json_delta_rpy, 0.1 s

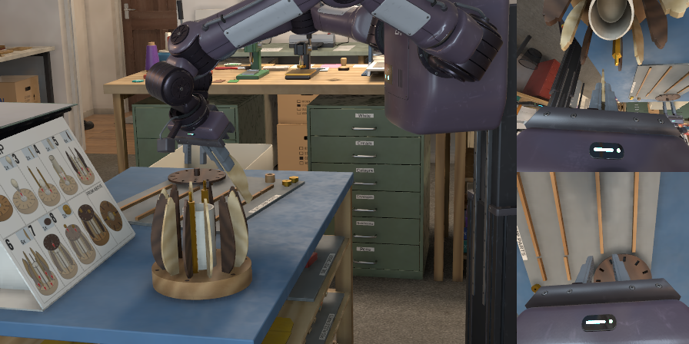R 525 -458 86, 7 19 -98, 84 -53 -4, 34. L 510 138 210, -46 -39 -80, 67 -74 -3, 4. Base. Camera 668 1697 574, -14 -96 -24, -99 15 -4

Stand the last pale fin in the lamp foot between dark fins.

{"right": {"position": {"x": -1.4, "y": -18.8, "z": -2.5}, "rotation": {"roll": -1.9, "pitch": 0.8, "yaw": -1.2}}, "left": {"position": {"x": 0.0, "y": 3.2, "z": -11.3}, "rotation": {"roll": 3.8, "pitch": -5.8, "yaw": -1.4}, "grip": 0.00}}
